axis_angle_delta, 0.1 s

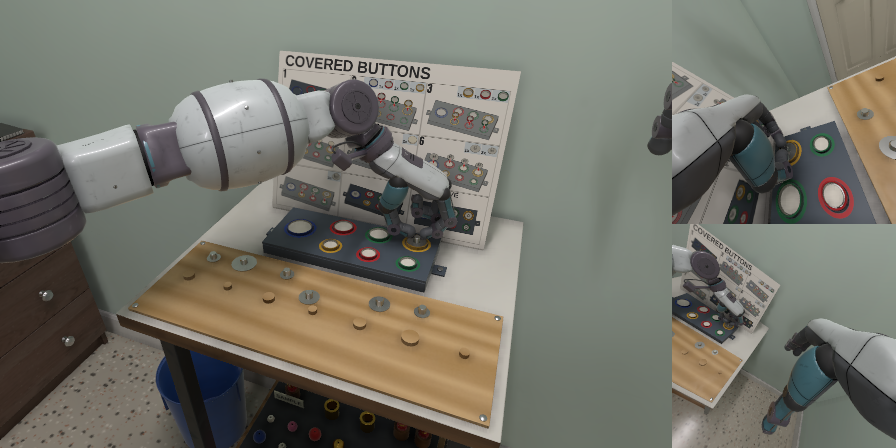R 663 -413 325, 0 0 -100, 100 0 0, 119, tips 21 -14 152, 30 130 154, 6 130 155. L 937 -175 29, 1 -7 -100, -23 97 -7, 0, tips 24 -43 132, 27 -69 135, 9 -56 79. Camera 283 -259 486, 78 28 -55, 33 -94 -1

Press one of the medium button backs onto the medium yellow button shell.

right position: 0.0 0.0 0.0
left position: -1.1 0.3 1.4; rotation: -0.05 -0.06 1.00 3.2; gripper: 0.3; thumb: 0.0 0.4 0.0; index: -0.1 -0.5 0.0; middle: 0.0 0.0 0.3
